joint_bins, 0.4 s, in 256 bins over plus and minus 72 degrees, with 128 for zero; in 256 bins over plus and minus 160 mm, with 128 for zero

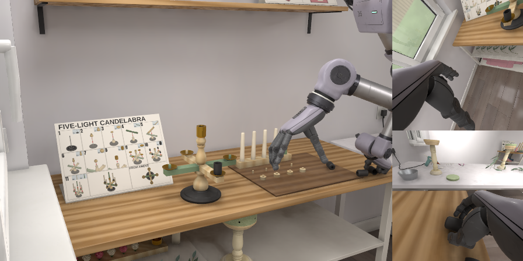R joints -40 0 56 -35 -60 -147, -159 -408 19, 6 -52 -85, -99 -14 1, 39, tips 15 20 124, 23 74 125, 5 75 125, -11 40 66, -27 38 59. L joints -22 10 132 0 -82 0, 317 326 303, -15 17 -97, -99 4 16, 96, tips 15 12 123, 26 -105 124, 5 -106 125, -16 -106 122, -40 -102 103. Torso joints 790. Base. Camera 509 1230 618, 7 -96 -26, -100 -7 0

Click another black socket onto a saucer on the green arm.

128 128 128 128 128 128 26 128 136 129 127 123 128 128 118 128 128 128 128 128 128 128 128 128 128 128 128 128 255 128 128 128 128 128 128 128 128 128 128 128 128 128 128 128 128 128 128 128
